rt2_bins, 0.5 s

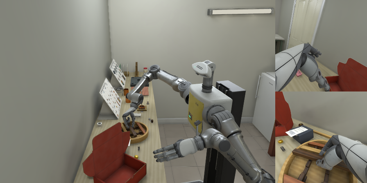R 527 -228 64, -8 51 -85, 99 14 -1, 8, tips 16 33 134, 17 66 135, 7 48 70, -11 46 62. L 479 433 309, 70 -51 -50, -69 -67 -28, 104, tips 9 10 133, 25 -112 135, 6 -113 135, -11 -113 131. Base. Camera 752 1268 948, -18 -91 -37, -98 20 -2

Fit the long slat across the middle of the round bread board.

0 128 129 122 132 130 128 255 128 128 128 128 128 128 128 128 128 128 128 128 128 128 128 128 128 128 0 128 128 128 128 128 128 128 128 128 128 128 128 128 128 128
